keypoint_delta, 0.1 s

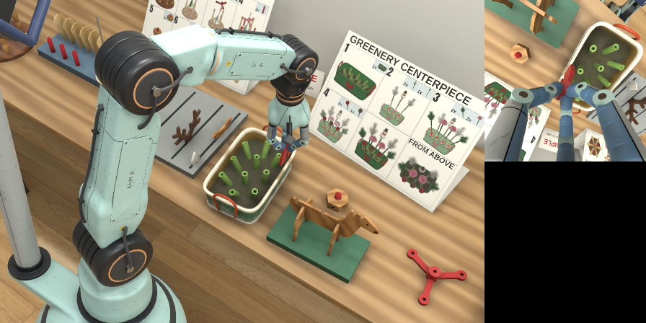R 102 948 822, 1 100 0, -84 1 54, 1, tips 0 -12 147, 6 4 145, -5 5 145. Base. Camera 1161, 0 78 63, 100 0 0

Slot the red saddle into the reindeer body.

R533495446507500493499501498t500517491i484486487m517488487
